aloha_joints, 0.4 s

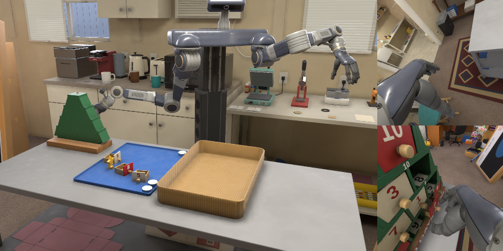R joints -18 -36 120 81 46 -52 31, -97 -703 75, 48 -34 -81, -57 -82 0, 37, tips 15 11 125, 15 82 125, 6 43 73, -10 41 65, -21 39 59. L joints 3 109 79 101 -75 -106 -100, 365 472 336, 0 0 -100, -100 0 0, 96, tips 15 12 123, 21 -106 124, 4 -106 125, -13 -107 122, -28 -104 102. Torso joints 617. Base. Camera 1631 -737 629, -90 31 -32, 32 95 0
[0.060, 1.909, 1.376, 1.759, -1.307, -1.844, -1.747, 1.00, 0.015, 0.012, 0.123, 0.021, -0.106, 0.124, 0.004, -0.106, 0.125, -0.013, -0.107, 0.122, -0.028, -0.104, 0.102, -0.312, -0.627, 2.097, 1.411, 0.797, -0.899, 0.535, 0.38, 0.015, 0.011, 0.125, 0.015, 0.082, 0.125, 0.006, 0.043, 0.073, -0.010, 0.041, 0.065, -0.021, 0.039, 0.059, 0.617, 0.000, 0.000, 0.000]

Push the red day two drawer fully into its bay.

[0.060, 1.909, 1.378, 1.760, -1.306, -1.844, -1.748, 1.00, 0.015, 0.012, 0.123, 0.021, -0.106, 0.124, 0.004, -0.106, 0.125, -0.013, -0.107, 0.122, -0.028, -0.104, 0.102, -0.304, -0.610, 2.098, 1.434, 0.845, -0.931, 0.458, 0.38, 0.015, 0.012, 0.125, 0.015, 0.082, 0.125, 0.006, 0.043, 0.074, -0.010, 0.041, 0.066, -0.021, 0.039, 0.059, 0.617, 0.000, 0.000, 0.000]
